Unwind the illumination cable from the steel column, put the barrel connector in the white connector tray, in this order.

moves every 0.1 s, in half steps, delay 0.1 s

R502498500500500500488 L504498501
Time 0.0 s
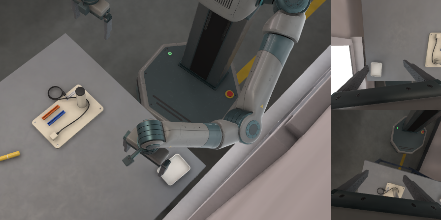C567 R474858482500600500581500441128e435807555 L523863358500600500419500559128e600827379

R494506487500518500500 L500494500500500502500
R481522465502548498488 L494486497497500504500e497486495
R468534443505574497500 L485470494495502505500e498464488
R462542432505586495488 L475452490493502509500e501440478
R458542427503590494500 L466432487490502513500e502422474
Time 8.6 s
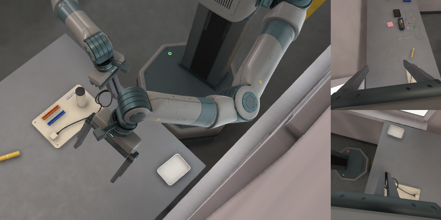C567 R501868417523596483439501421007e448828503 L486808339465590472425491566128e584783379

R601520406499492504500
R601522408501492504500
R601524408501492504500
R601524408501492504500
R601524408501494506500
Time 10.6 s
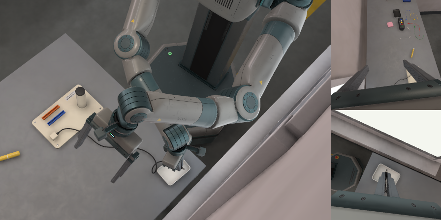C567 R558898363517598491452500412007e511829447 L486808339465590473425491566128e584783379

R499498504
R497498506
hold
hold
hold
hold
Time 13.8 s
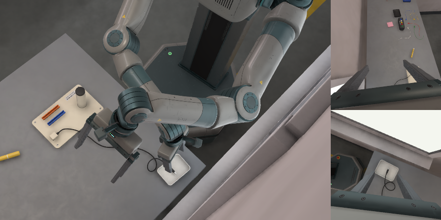C567 R552884368517598489450499414082e498825450 L486808339465590473425491566128e584783379

hold
hold
hold
hold
hold
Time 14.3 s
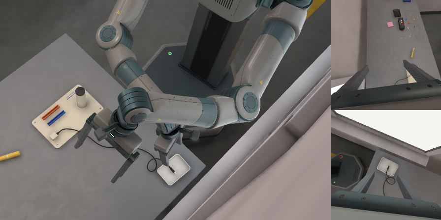C567 R550879370517598489450499414082e496823451 L486808339465590473425491566128e584783379

hold
hold
hold
hold
hold
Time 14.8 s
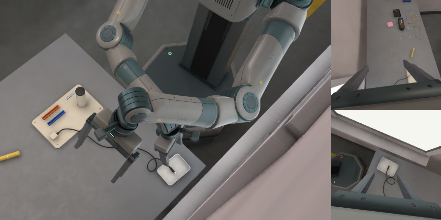C567 R550879370517598490450500414082e496823451 L486808339465590473425491566128e584783379

hold
hold
hold
hold
hold
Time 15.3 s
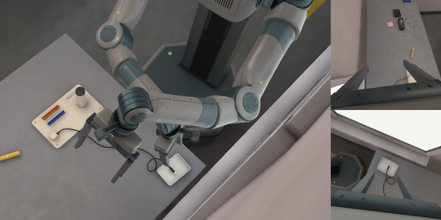C567 R550879370517598490450500414082e496823451 L486808339465590473425491566128e584783379

done
